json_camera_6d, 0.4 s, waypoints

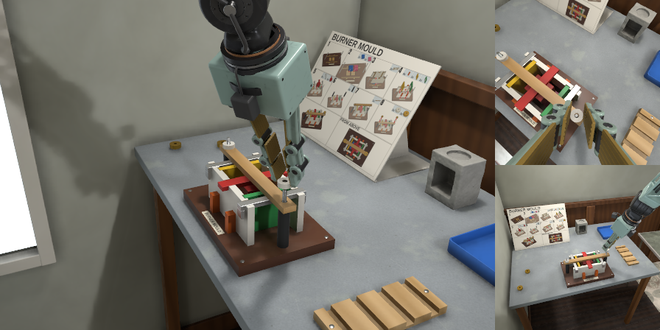R 66 7 853, 23 67 71, 82 26 -51, 24. Base. Camera 571, 0 -89 -45
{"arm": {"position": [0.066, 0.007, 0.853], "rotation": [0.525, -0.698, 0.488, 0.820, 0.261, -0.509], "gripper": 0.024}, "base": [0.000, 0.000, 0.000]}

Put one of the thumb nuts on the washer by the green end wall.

{"arm": {"position": [0.067, 0.018, 0.860], "rotation": [0.519, -0.698, 0.494, 0.825, 0.257, -0.504], "gripper": 0.014}, "base": [0.000, 0.000, 0.000]}
